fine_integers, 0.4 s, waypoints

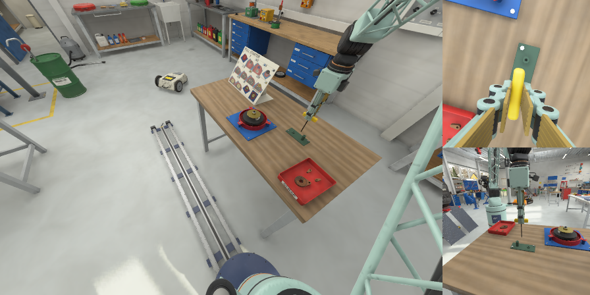R 831 200 185, -1 1 -100, 95 -32 -1, 16. Base. Camera 43 252 697, 52 34 -78, 55 -83 0
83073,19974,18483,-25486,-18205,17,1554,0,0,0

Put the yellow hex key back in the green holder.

83347,17034,16883,-26475,-16978,148,25,18,64,-3
